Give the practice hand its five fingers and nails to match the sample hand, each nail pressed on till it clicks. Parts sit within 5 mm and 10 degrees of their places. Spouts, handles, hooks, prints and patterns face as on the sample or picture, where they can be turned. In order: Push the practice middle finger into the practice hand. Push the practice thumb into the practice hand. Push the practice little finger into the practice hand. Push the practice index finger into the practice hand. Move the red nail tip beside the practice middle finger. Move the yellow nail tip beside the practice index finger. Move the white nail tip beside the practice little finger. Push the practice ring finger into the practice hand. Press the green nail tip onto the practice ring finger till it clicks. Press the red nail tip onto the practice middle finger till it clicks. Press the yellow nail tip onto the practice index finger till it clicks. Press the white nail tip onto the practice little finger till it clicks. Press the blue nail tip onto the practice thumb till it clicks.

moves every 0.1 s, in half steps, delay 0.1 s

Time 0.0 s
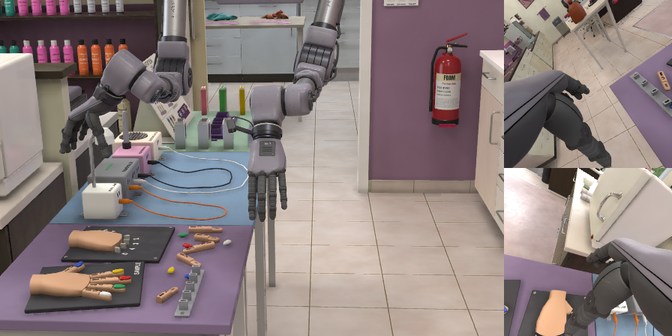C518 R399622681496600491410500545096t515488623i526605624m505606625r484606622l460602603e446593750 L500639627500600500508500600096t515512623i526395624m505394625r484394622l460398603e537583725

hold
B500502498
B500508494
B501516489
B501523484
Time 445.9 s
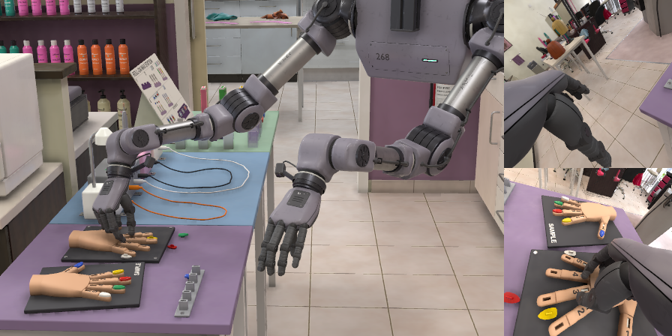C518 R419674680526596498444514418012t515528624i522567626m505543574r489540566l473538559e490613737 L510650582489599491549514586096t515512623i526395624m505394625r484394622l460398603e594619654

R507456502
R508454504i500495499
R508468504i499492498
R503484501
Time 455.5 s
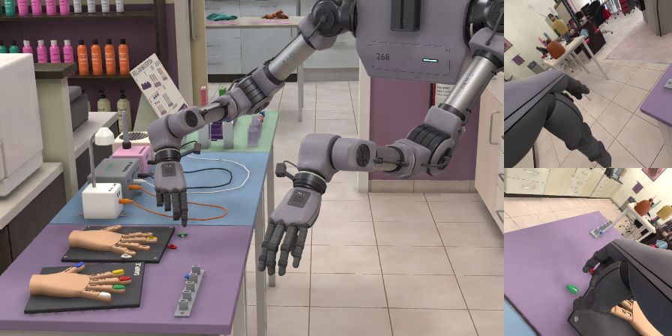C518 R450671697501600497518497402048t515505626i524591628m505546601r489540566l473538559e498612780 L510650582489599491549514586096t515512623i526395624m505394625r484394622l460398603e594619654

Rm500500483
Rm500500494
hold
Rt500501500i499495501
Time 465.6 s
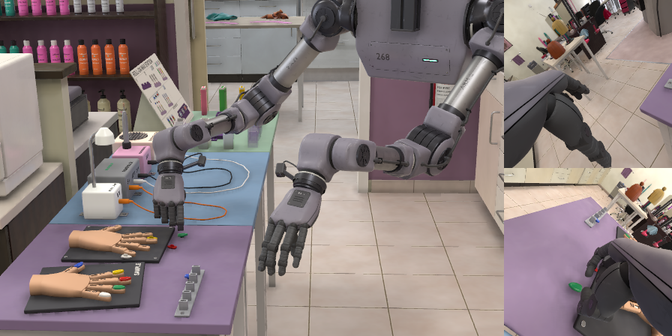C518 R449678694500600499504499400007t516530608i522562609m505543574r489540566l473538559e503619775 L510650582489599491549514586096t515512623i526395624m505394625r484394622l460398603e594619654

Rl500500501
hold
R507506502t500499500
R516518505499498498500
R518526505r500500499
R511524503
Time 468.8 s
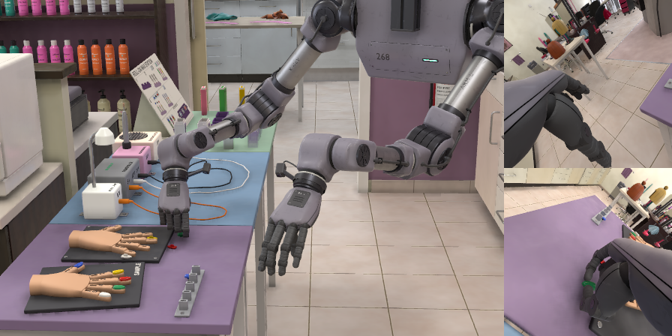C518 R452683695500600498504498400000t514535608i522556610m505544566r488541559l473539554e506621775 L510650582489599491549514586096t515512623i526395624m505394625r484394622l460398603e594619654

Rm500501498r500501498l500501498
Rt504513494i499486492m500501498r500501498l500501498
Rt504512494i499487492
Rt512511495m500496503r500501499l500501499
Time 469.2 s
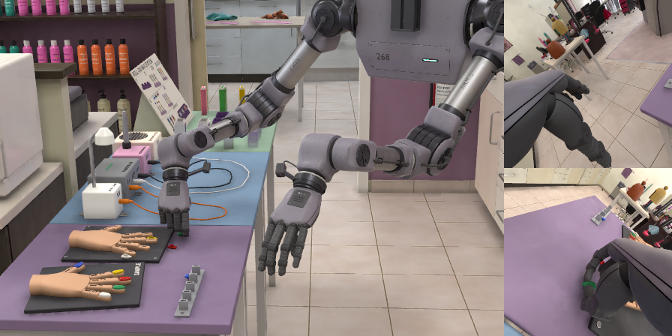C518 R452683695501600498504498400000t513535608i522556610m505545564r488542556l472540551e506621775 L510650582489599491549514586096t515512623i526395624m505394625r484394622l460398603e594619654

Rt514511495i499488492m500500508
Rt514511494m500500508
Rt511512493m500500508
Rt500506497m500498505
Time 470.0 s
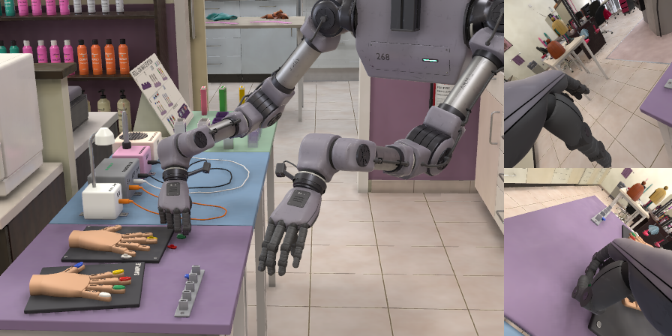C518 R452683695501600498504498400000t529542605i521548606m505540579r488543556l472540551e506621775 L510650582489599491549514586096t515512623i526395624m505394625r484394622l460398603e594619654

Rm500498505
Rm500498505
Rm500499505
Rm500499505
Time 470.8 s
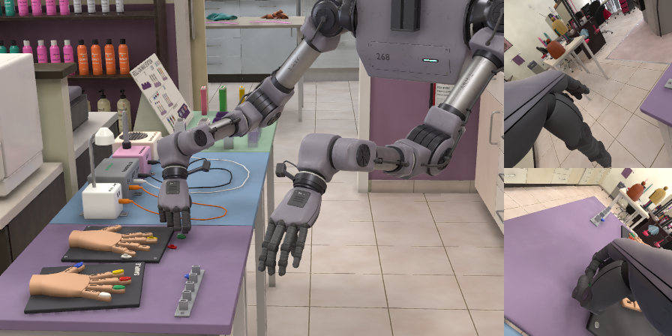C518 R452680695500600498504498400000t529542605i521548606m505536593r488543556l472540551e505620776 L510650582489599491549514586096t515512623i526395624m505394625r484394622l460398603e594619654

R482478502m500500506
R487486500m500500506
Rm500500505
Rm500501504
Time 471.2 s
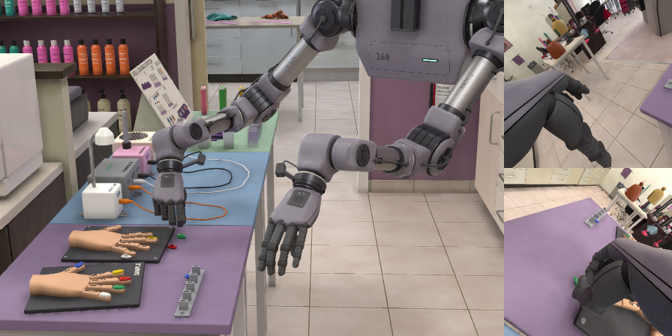C518 R449677695501600499504498400000t529542605i521548606m505536600r488543556l472540551e502618776 L510650582489599491549514586096t515512623i526395624m505394625r484394622l460398603e594619654

hold
Rt491495504i501508504m500501489r500498508l501498506
Rt490490504i501513504m500505474
Rt490487504i501515504
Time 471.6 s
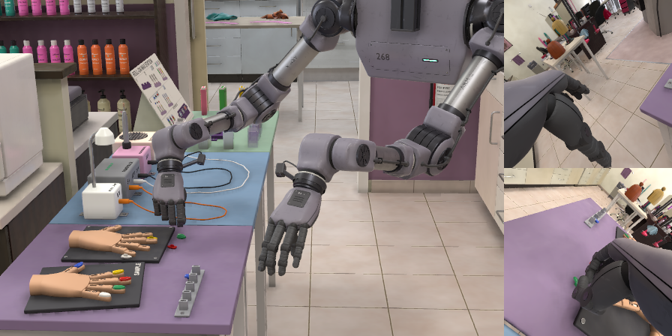C518 R449677695501600498504498400000t523538607i522554608m505537588r489541562l473538555e502618776 L510650582489599491549514586096t515512623i526395624m505394625r484394622l460398603e594619654

Rt493489501i501511501r500499504l500499504
Rt496494500m500502497r500499503
Rm500502497
Rt499500500m500502498
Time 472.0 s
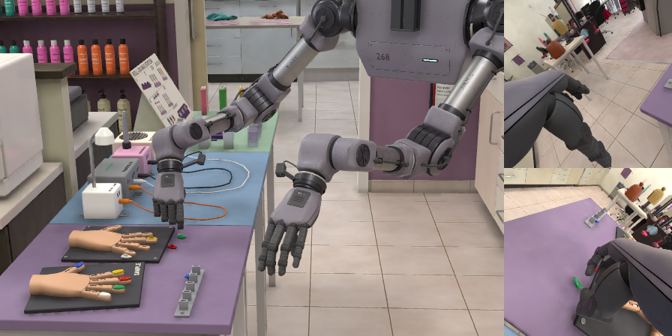C518 R449677695501600498504498400011t516528608i523565609m505543575r489540566l473537559e502618776 L510650582489599491549514586096t515512623i526395624m505394625r484394622l460398603e594619654

Rm500501499
Ri500499500
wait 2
R497492499498508501500
R496486495496516499500
R497488490489530497500
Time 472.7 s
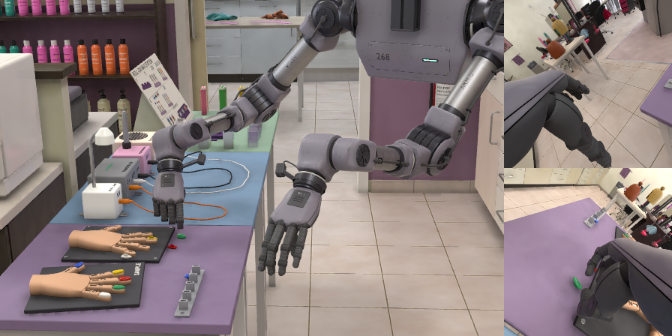C518 R449676694500600497500497400011t516528609i522564609m505544574r489540566l473537559e503617778 L510650582489599491549514586096t515512623i526395624m505394625r484394622l460398603e594619654

R496492487485544499500
R495498485481554500500
R496502482480556502500
R497504484480552504500
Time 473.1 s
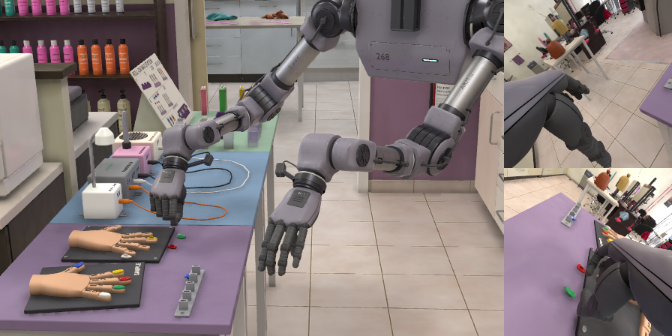C518 R448675691499599486466486407011t516528609i522564609m505544574r489540566l473537559e510621781 L510650582489599491549513586096t515512623i526395624m505394625r484394622l460398603e594619654

R498508486483544505500
R497516490489532504500
R498522494495518504500
R499516496499508503500
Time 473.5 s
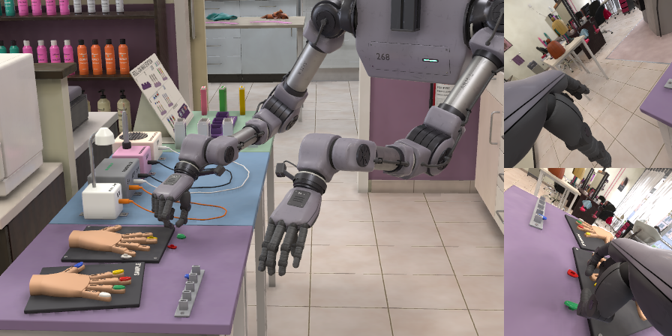C518 R447677688491597477442476422011t516528609i522564609m505544574r489540566l473537559e520627778 L510650582489599491549514586096t515512623i526395624m505394625r484394622l460398603e594619654

hold
hold
hold
R501508502
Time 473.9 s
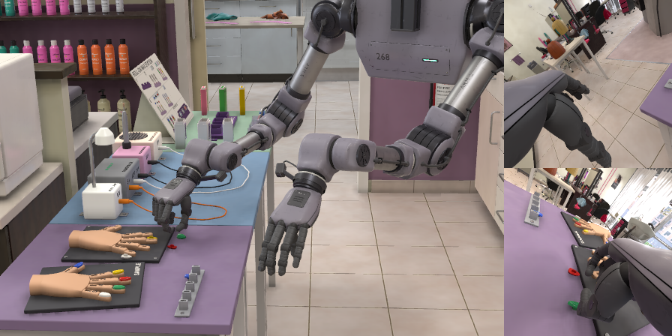C518 R447678688490597477441475423011t516528609i522564609m505544574r489540566l473537559e520628777 L510650582489599491549514586096t515512623i526395624m505394625r484394622l460398603e594619654

R501514502
R501514504498500501500
R501512504
R504506505
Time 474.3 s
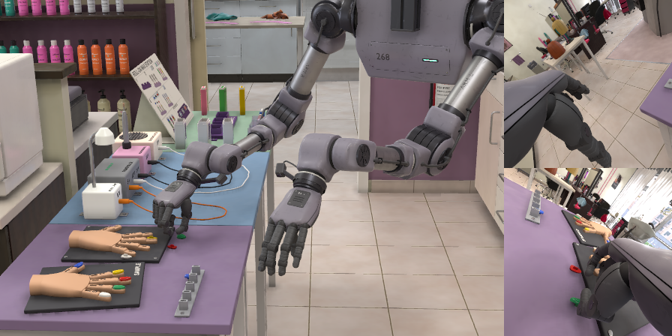C518 R447681689489597476441475424011t516528609i522564609m505544574r489540566l473537559e521629777 L510650582489599491549514586096t515512623i526395624m505394625r484394622l460398603e594619654

R504502507
R504502507
R502502506
R501502504
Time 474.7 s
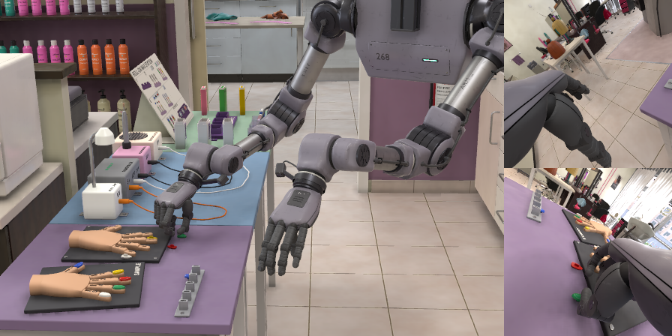C518 R448681690489597476441475424010t516529608i522564609m505544574r489540566l473537559e522628779 L510650582489599491549514586096t515512623i526395624m505394625r484394622l460398603e594619654

hold
Rt499499501
hold
hold
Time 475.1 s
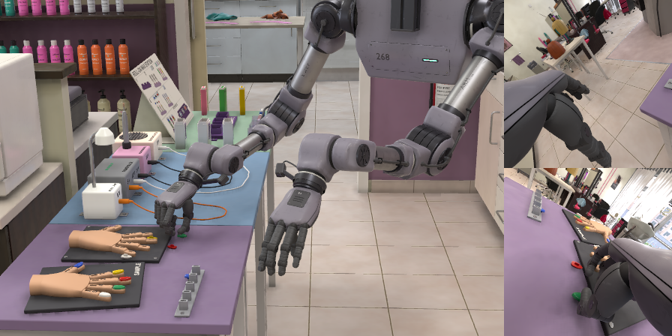C518 R448681690489597476441475424010t516529608i522564609m505544574r489540566l473537559e522628779 L510650582489599491549514586096t515512623i526395624m505394625r484394622l460398603e594619654

R500500500t499498501
R500496500
R501492502504500499500
R502490508507502496500
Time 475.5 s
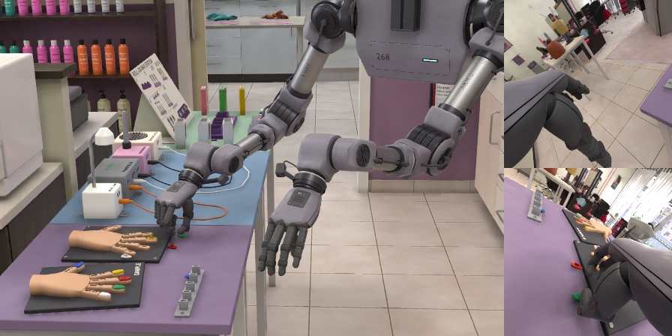C518 R448681690490597477441475423011t515528609i522564609m505544574r489540566l473537559e521628779 L510650582489599491549514586096t515512623i526395624m505394625r484394622l460398603e594619654

R502490514515502493500t500501499
R505492522524500490500
R507492523525498488500
R507494521522500489500
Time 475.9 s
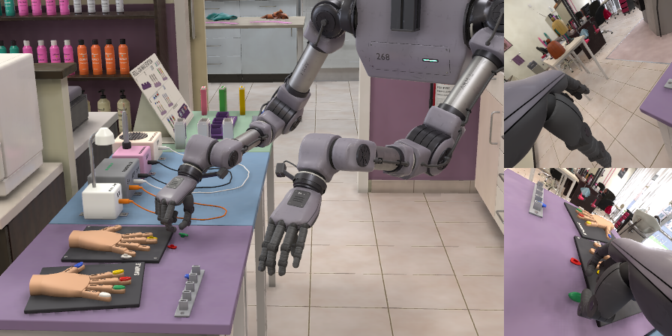C518 R449679694495599490439489421011t515528608i522564609m505544574r489540566l473537559e518626780 L510650582489599491549514586096t515512623i526395624m505394625r484394622l460398603e594619654

R502496514515500493500
R501498504508500498500
hold
hold
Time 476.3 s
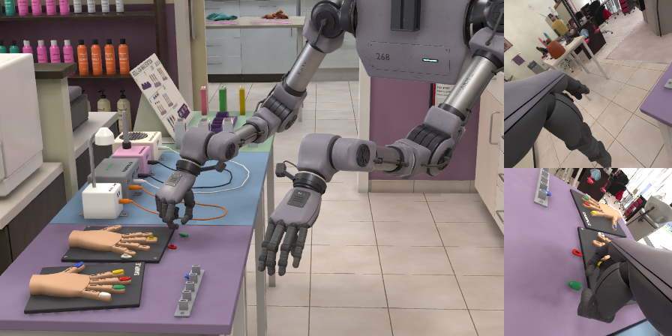C518 R450678697500600499439499421010t515528608i522564609m505544574r489540566l473537559e517626779 L510650582489599491549514586096t515512623i526395624m505394625r484394622l460398603e594619654

R500500500498500501500
R499500492489498506500
R497500484480496509500
R496502480474496510500
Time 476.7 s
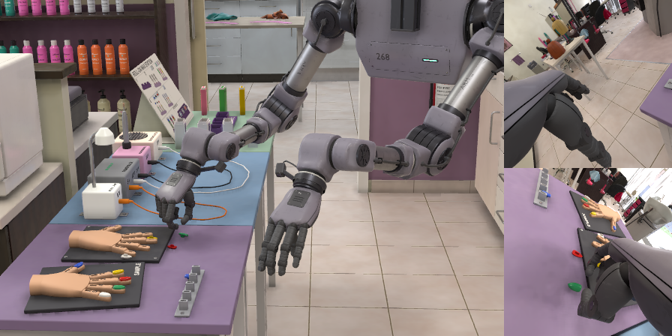C518 R449678696497600494440493420010t515528608i522564609m505544574r489540566l473537559e518625781 L510650582489599491549514586096t515512623i526395624m505394625r484394622l460398603e594619654

R495504478472496511500
R497510484480498509500
R499514490489500504500
R498514494494500502500
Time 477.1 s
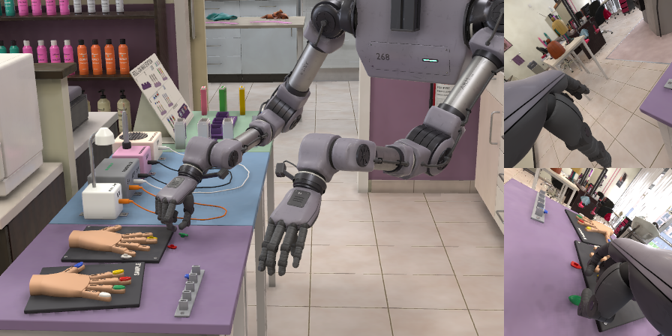C518 R448679691491597477442476422010t515528608i522564609m505544574r489540566l473537559e520627781 L510650582489599491549514586096t515512623i526395624m505394625r484394622l460398603e594619654

R498512494
R498508494
R496504495
R496502495
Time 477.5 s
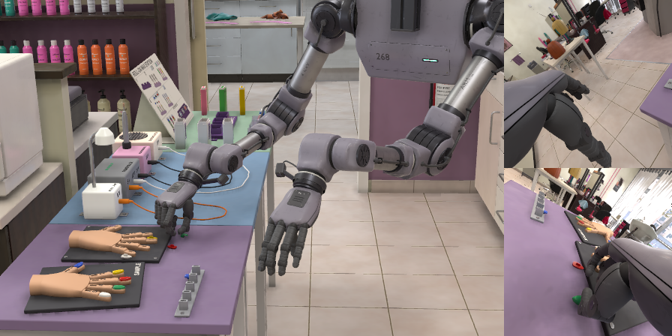C518 R448681690490596476443474422009t515529607i522564609m505544574r489540566l473537559e521628779 L510650582489599491549514586096t515512623i526395624m505394625r484394622l460398603e594619654

R498502494t500498501
hold
hold
R500502500t501499501
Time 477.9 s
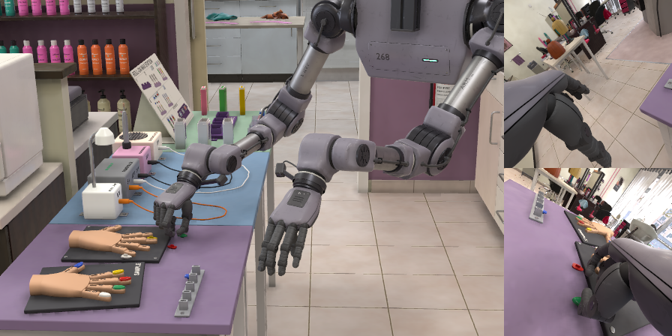C518 R447681689490597476443475422010t515529608i522564609m505544574r489540566l473537559e521628778 L510650582489599491549514586096t515512623i526395624m505394625r484394622l460398603e594619654

Rt501499502
hold
R502500499
R502498499
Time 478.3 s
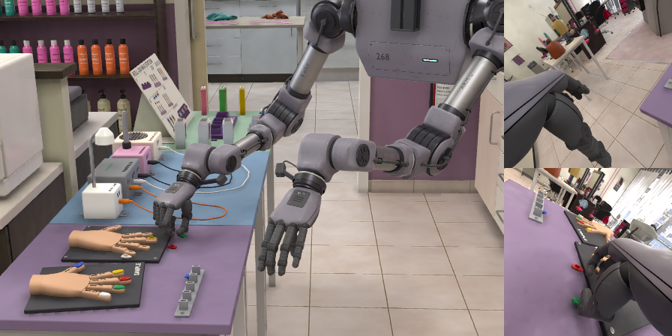C518 R447681689490597476443475422010t516529609i522564609m505544574r489540566l473537559e521628778 L510650582489599491549514586096t515512623i526395624m505394625r484394622l460398603e594619654

R501494504502500499500
R502490508508500498500t500499500
R502490514515500495500t499500499
R505492522524500490500
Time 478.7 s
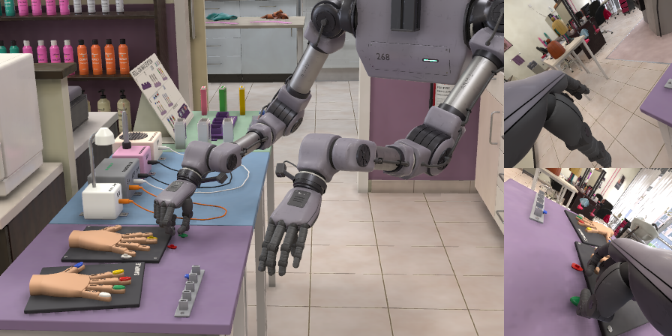C518 R448680690492598480442479421011t516528609i522564609m505544574r489540566l473537559e519627779 L510650582489599491549514586096t515512623i526395624m505394625r484394622l460398603e594619654

R505490523526500490500
R505490522524500490500
R502494514515500493500
R502500506
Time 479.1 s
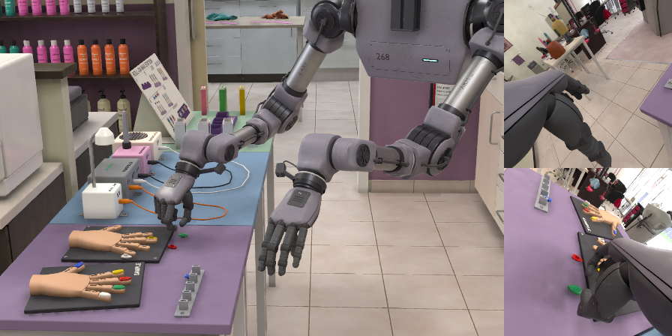C518 R449678695499600497441497419011t515528609i522564609m505544574r489540566l473537559e516625779 L510650582489599491549514586096t515512623i526395624m505394625r484394622l460398603e594619654

R501500502502500499500
hold
R499500498
R505504496
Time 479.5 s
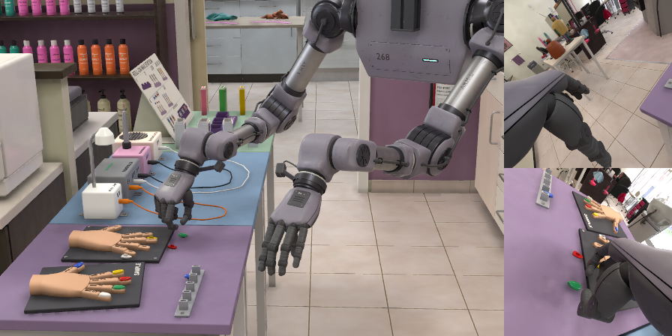C518 R449678696499600498441498419011t515528609i522564609m505544574r489540566l473537559e516626778 L510650582489599491549514586096t515512623i526395624m505394625r484394622l460398603e594619654

R515510493
R516516491
R514518491
R509518495502500499500
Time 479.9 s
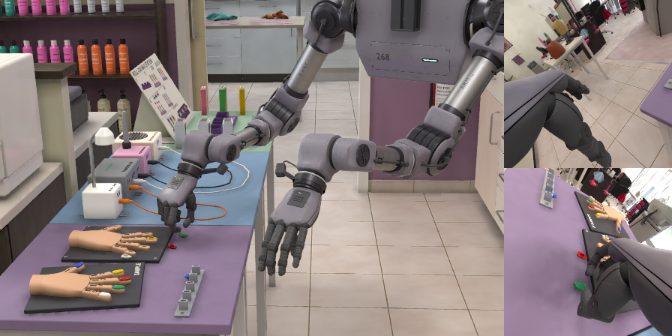C518 R452681694500600498441498419011t515528609i522564609m505544574r489540566l473537559e520628776 L510650582489599491549514586096t515512623i526395624m505394625r484394622l460398603e594619654

R502516499
R500512500
hold
hold
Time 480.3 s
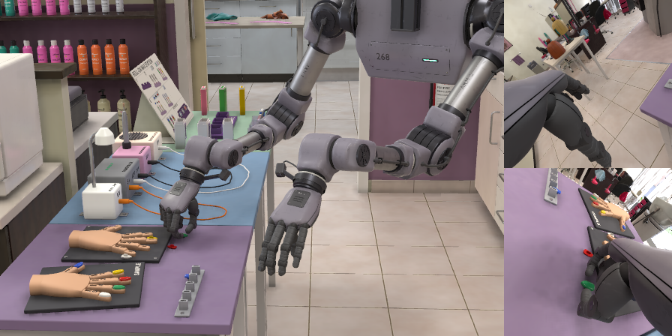C518 R453683694500600499441499419011t515528609i522564609m505544574r489540566l473537559e521629775 L510650582489599491549514586096t515512623i526395624m505394625r484394622l460398603e594619654

hold
Rt500504500i499496500
Rt500505500
Ri499495500
Rt500503500i499495500
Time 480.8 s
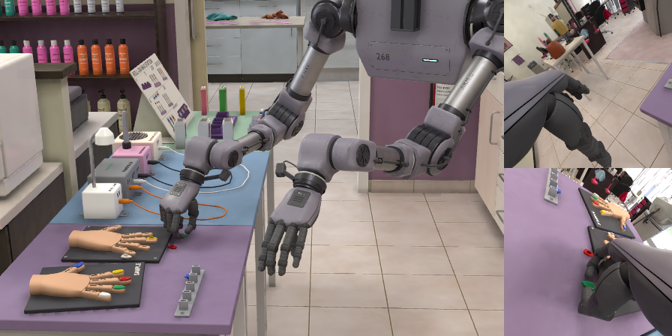C518 R453683694500600499441499419005t515532609i522560609m505544574r489540566l473537559e521629775 L510650582489599491549514586096t515512623i526395624m505394625r484394622l460398603e594619654

Ri499495500
Rt500503500
Rt500503500
Rt501500499i500499499
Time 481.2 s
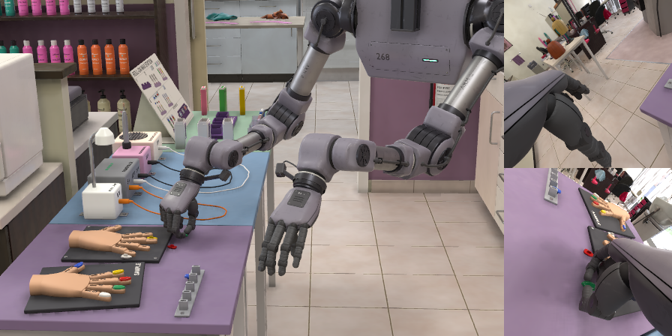C518 R453683694500600499441499419001t515534609i522556610m505544574r489540566l473537559e521629775 L510650582489599491549514586096t515512623i526395624m505394625r484394622l460398603e594619654

Rt501502498i500496498m500500498r500500498l500500499
Rt501503498m500500497r500500497l500500497
Rt501505498i500495498m500500497r500500497
Rm500500497r500500497l500500497
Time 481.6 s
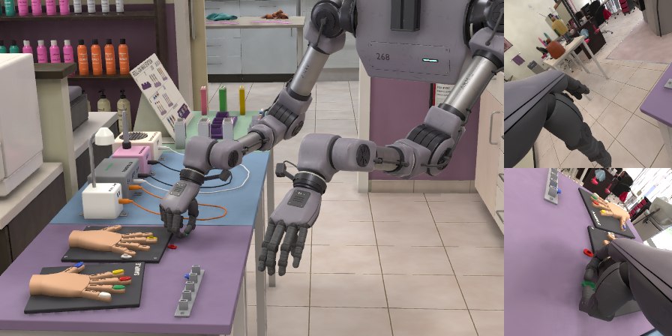C518 R453683694500600499441499419001t515533609i522555610m505544572r489540563l473538557e521629775 L510650582489599491549514586096t515512623i526395624m505394625r484394622l460398603e594619654

Rm500500497r500500497l500500498
Rm500500497r500500497l500500498
Rm500500497r500500497l500501498
Rt502508497i500493496m500500497r500501498
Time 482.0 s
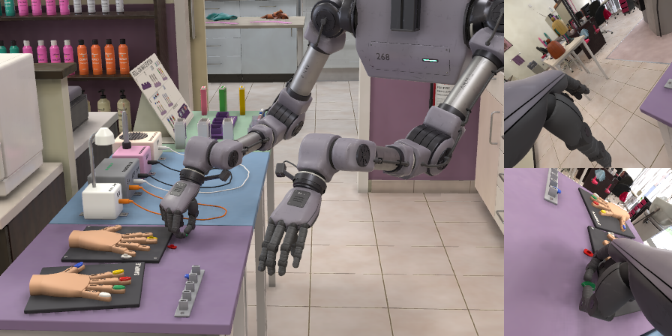C518 R453683694500600499441499419001t515534609i522555610m505544568r489540560l473538554e521629775 L510650582489599491549514586096t515512623i526395624m505394625r484394622l460398603e594619654

Rt502511495i499490494m500500497r500501498l500501498
Rm500500497r500501498
Rm500501498r500501498l500501498
Rm500501498
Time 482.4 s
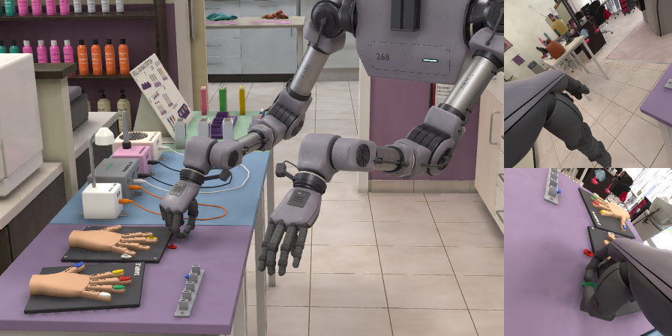C518 R453683694500600499441499419001t514534609i522555610m505545564r488542557l472539552e521629775 L510650582489599491549514586096t515512623i526395624m505394625r484394622l460398603e594619654

Rr500501499l500501499
Rt503510496r500501499l500501499
hold
Ri499491495m500498501
Rm500499507
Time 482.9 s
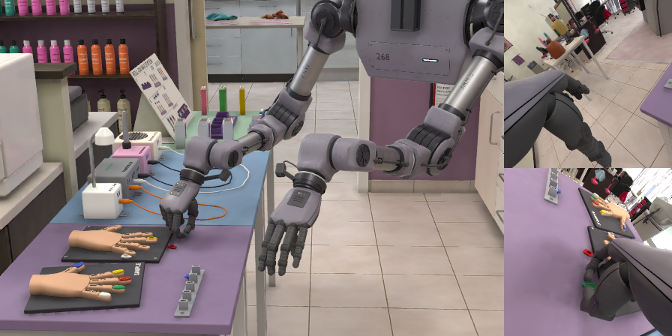C518 R453683694500600499441499419001t514534609i522555610m505544563r488543556l472540551e521629775 L510650582489599491549514586096t515512623i526395624m505394625r484394622l460398603e594619654

Rm500500509
Rm500500509
Rm500499506
Rm500498505
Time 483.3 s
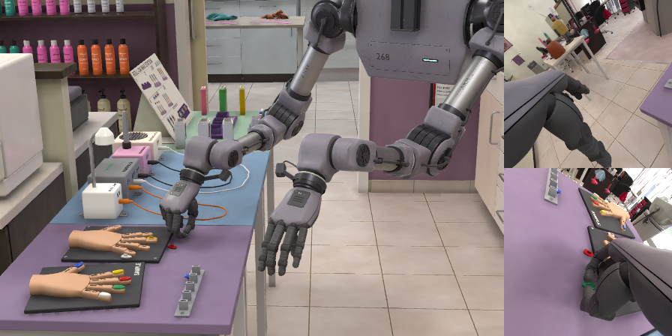C518 R453683694500600499441499419000t514534609i522555610m505543574r488543556l472540551e521629775 L510650582489599491549514586096t515512623i526395624m505394625r484394622l460398603e594619654

Rm500498505
Rm500498505
hold
hold
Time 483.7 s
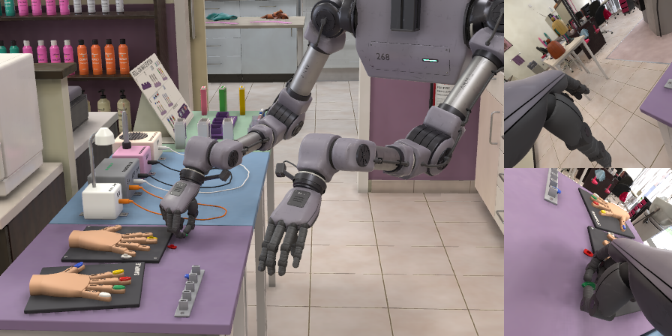C518 R453683694500600499441499419000t514534609i522555610m505540580r488543556l472540551e521629775 L510650582489599491549514586096t515512623i526395624m505394625r484394622l460398603e594619654

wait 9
Rm500498505
hold
Rm500498505
Rm500498505
Rm500499505
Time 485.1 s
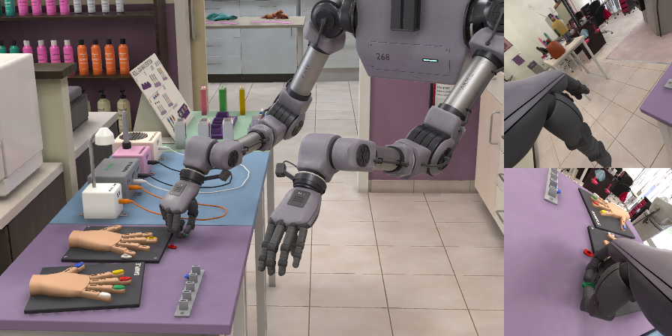C518 R453683694500600499441499419000t514534609i522555610m505538586r488543556l472540551e521629775 L510650582489599491549514586096t515512623i526395624m505394625r484394622l460398603e594619654

Rm500499505
hold
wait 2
Rm500500506
hold
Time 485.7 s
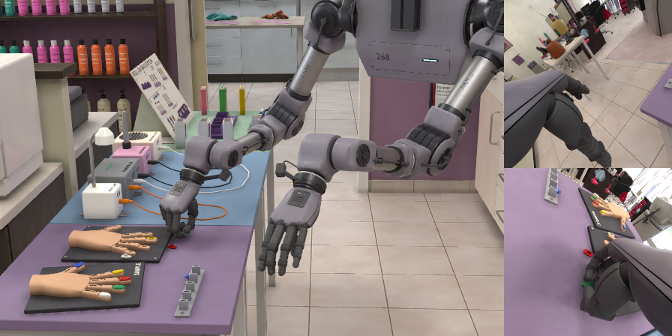C518 R453683694500600499441499419000t514534609i522555610m505537592r488543556l472540551e521629775 L510650582489599491549514586096t515512623i526395624m505394625r484394622l460398603e594619654

Rm500500506
Rm500501506
Rm500501506
Rm500502506
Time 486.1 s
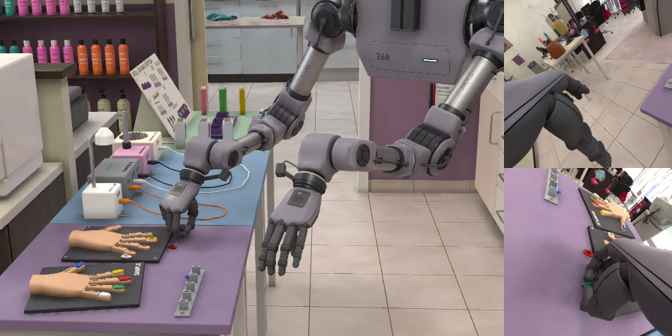C518 R452683694500600499441499419000t514534610i522554610m505536598r488543556l472540551e521629775 L510650582489599491549514586096t515512623i526395624m505394625r484394622l460398603e594619654

hold
hold
hold
Rm500502506
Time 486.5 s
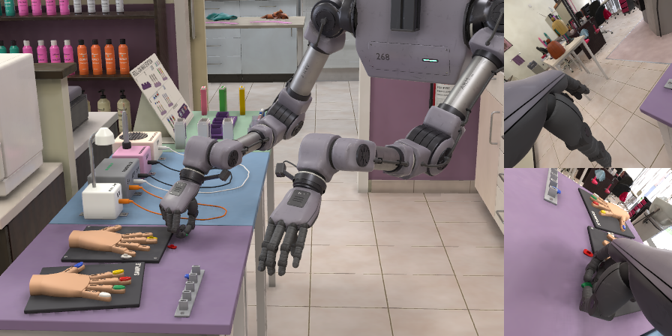C518 R452683694500600499441499419000t514533610i521554610m505535600r488543556l472540551e521629775 L510650582489599491549514586096t515512623i526395624m505394625r484394622l460398603e594619654

Rm500504507
Rm500505508
Rm500508510
Rm500509510
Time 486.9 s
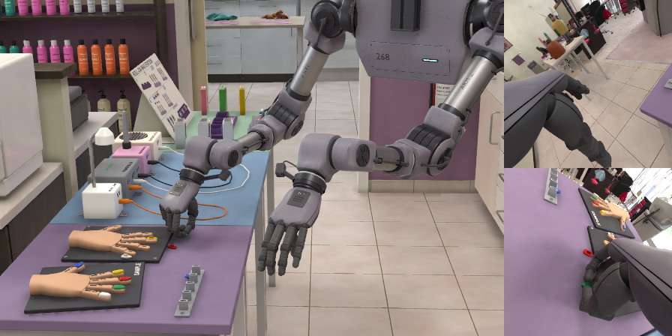C518 R452683694500600499441499419000t515533610i521554610m505535601r488543556l472540551e521629775 L510650582489599491549514586096t515512623i526395624m505394625r484394622l460398603e594619654

Rm500511511
hold
hold
hold
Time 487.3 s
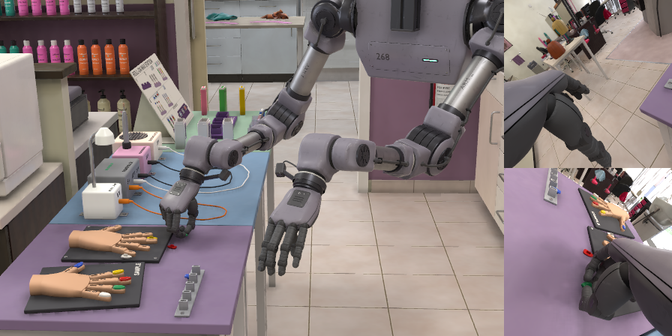C518 R452683694500600499441499419000t515534610i522555610m505539604r488543556l472540551e521629775 L510650582489599491549514586096t515512623i526395624m505394625r484394622l460398603e594619654

R502506499
R503508501m500497500
Rm500495501
R504508501m500494500
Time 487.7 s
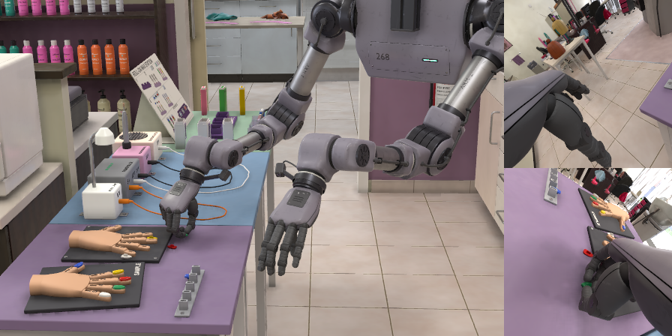C518 R452683694499600499441499419000t515533610i521554610m505538604r488543556l472540551e521629775 L509650582489599491549514586096t515512623i526395624m505394625r484394622l460398603e594619654

Rm500494501
R505508503i499494496m500497501
Rm500500502
R503512503
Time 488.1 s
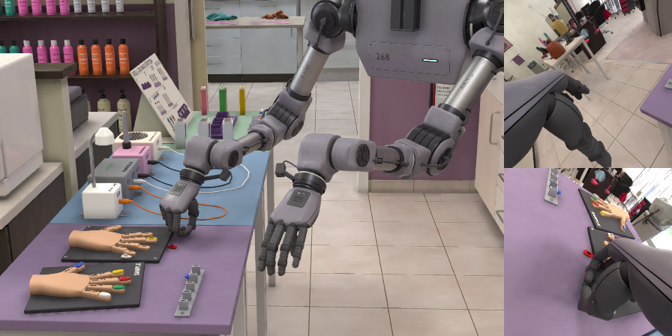C518 R452683694499600499441499419000t517536609i521548606m505534605r488543556l472540551e521629775 L510650582489599491549514586096t515512623i526395624m505394625r484394622l460398603e594619654

R505514503m500507501
Rm500509501
Rm500509501
Rm500508504
